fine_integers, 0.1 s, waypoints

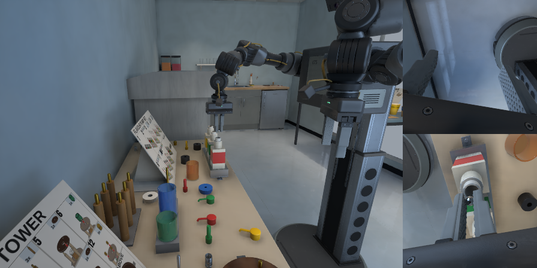R 599 -4 224, 0 0 -100, 100 1 0, 11. L 418 461 301, 0 0 -100, -33 -94 0, 78. Base. Camera 807 912 486, -13 -95 -29, -99 14 -1
59920,-450,22435,-22115,-22289,-31,1068,41762,46145,30065,30963,-5270,4,7760,0,0,0

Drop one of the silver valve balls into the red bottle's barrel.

59991,-760,21245,-22117,-22296,-37,856,41668,46208,30032,30981,-5406,38,7760,3,0,0
